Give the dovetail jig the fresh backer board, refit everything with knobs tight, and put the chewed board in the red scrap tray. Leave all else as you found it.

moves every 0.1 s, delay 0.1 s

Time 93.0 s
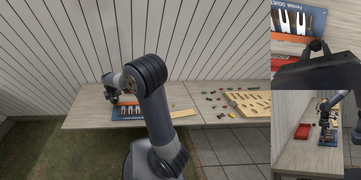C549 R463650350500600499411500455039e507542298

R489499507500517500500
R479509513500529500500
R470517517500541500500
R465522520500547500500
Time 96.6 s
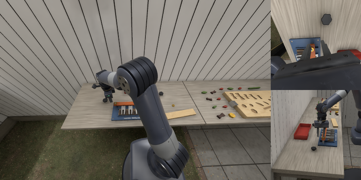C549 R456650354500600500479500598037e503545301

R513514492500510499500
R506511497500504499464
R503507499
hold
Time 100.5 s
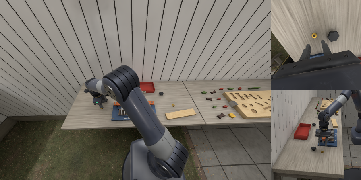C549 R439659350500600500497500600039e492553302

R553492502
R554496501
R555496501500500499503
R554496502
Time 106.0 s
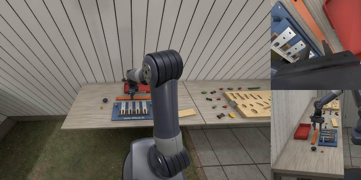C549 R497655366500600500537500593044e520542305

R494501469500550500500
R494503470500549500500
R494503472500546501500
R495504476500541501500
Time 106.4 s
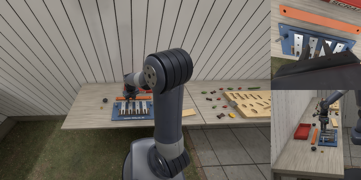C549 R494654353501600500590499544044e520538297

R498510484500527500500
R499516492500513500500
R500517497
R501514499499501500460
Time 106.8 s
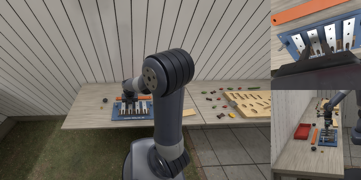C549 R492659346501600500600499503044e519538296

R501508500499500500460
R501502500500500501461
hold
hold
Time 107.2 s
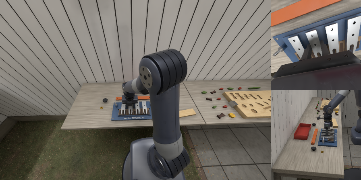C549 R492663346500600499600500502032e518539298

hold
R501495500
R501488500
R500477500
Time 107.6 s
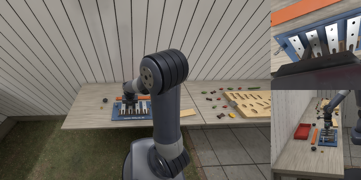C549 R492661346500600499600500502031e518539298

R498471501
R490474508
R481482516
R470492525
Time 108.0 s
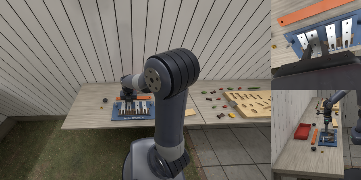C549 R489651349500600499600500503031e520536293

R463497531
R460500534
R460500534
R460500534
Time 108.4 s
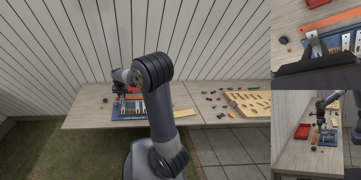C549 R473650362501600499600499502031e512542302

R461500533
R462504531
R467512528
R478526519
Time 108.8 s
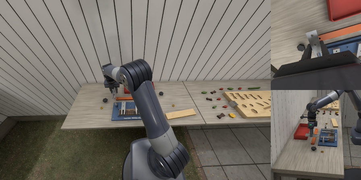C549 R456652377501600499600499502031e501554313

R489538509
R496538503
R500530501
R501519499
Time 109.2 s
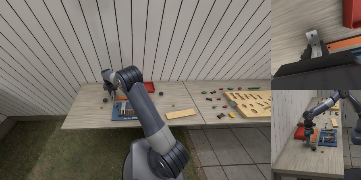C549 R451667381500600499600500502031e495566321

R501512499
R501505499
hold
hold
R501502499500500500513
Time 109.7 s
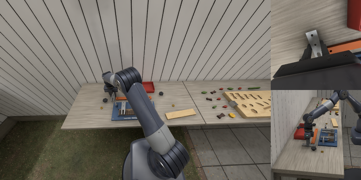C549 R451671381500600499600500502031e493568322

hold
hold
hold
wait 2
R501493499
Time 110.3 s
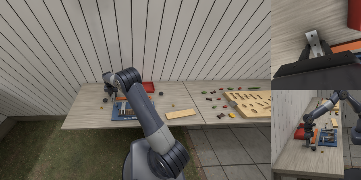C549 R451672381500600499600500502044e493569322

R502485498
R506471493
R511461487
R519461476
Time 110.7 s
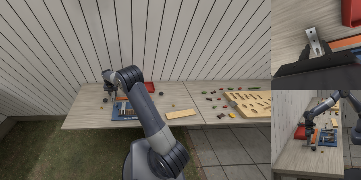C549 R453663379500600499600500502044e495565320

R527470466
R532480460
R534489458
R535493456
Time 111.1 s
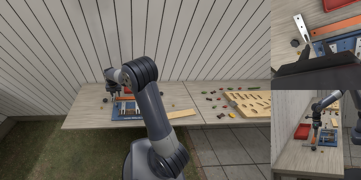C549 R464652364500600500600500502044e504549308

R534495457
R528501465
R521508474
R511519486
